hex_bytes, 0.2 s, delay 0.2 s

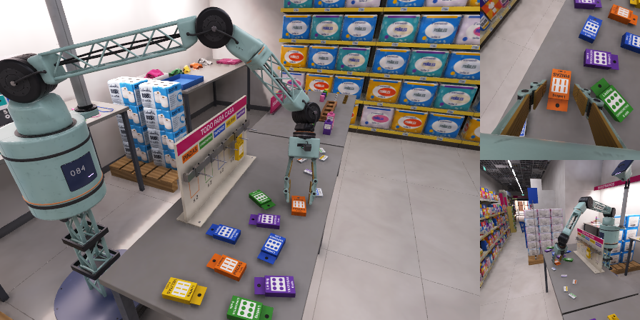R 231 682 880, -8 88 -47, -98 0 17, 74. Base. Camera 1574, -1 50 87, 100 1 0

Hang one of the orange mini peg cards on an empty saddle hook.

7FB80380780080080093E800800800
